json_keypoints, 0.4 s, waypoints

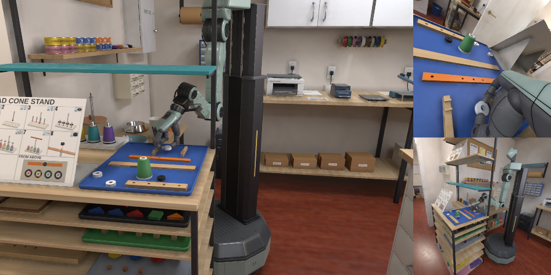R 492 202 877, 0 0 -100, 100 5 0, 12, tips 22 34 129, 23 77 131, 8 53 77, -13 50 69. Base. Camera 1096 1293 1327, -57 -76 -31, -80 60 0
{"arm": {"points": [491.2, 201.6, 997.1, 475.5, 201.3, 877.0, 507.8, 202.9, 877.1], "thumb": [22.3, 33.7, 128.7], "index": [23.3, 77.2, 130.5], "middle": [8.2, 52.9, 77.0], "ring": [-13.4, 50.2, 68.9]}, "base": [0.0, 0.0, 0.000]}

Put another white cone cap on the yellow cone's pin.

{"arm": {"points": [528.6, 161.1, 1045.8, 531.4, 166.2, 925.6, 551.2, 168.1, 927.8], "thumb": [22.5, 39.1, 127.1], "index": [23.9, 70.3, 128.5], "middle": [8.2, 53.6, 76.2], "ring": [-13.4, 50.8, 67.7]}, "base": [0.1, 0.0, 0.000]}
